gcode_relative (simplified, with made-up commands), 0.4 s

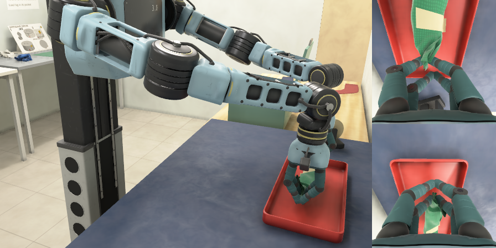R 591 -122 69, -1 0 -100, -100 0 1, 0, tips 19 -3 131, 19 6 133, -19 9 133, -19 -6 133. L 593 122 69, -1 0 -100, -100 0 1, 0, tips 19 -5 128, 19 -21 129, -19 -4 131, -19 5 131. Base. Camera 622 -833 485, -39 85 -35, 91 42 1

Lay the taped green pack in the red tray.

T1 G91 G1 X-0.1 Y0.2 Z-13.6 A0.0 B0.0 C0.0 S0.4
T2 G91 G1 X-0.1 Y-0.5 Z-14.4
